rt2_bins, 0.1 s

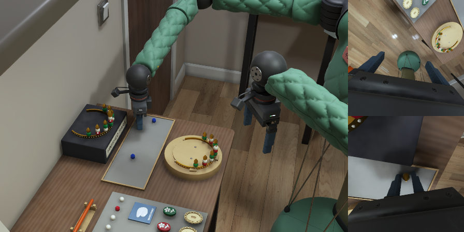R 812 -284 823, 0 0 -100, -18 -98 0, 27. L 608 205 1121, 0 0 -100, 0 -100 0, 110. Base. Camera 1145 1067 1948, -26 -74 -62, -95 31 3

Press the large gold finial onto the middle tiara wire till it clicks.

0 128 128 128 128 128 128 192 128 128 128 128 128 128 0 128 128 128
